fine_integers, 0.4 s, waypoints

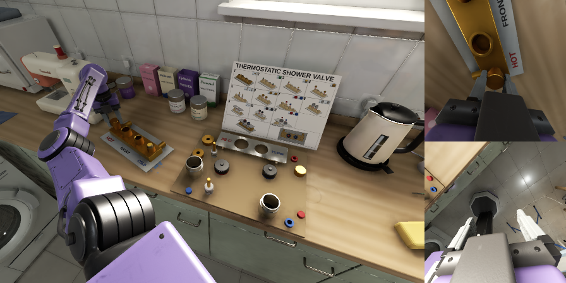R 354 -235 268, 0 0 -100, 0 -100 0, 94. L 226 820 71, 0 0 -100, -95 32 0, 37. Base. Head 47 46. Camera 105 59 604, 47 51 -72, 74 -68 0
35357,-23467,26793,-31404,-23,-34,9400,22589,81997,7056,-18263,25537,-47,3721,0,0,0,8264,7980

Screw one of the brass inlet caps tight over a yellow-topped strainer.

35355,-23455,26792,-31403,-22,-32,9400,22613,82009,7051,-17419,26164,68,4721,1,-3,0,8261,7980
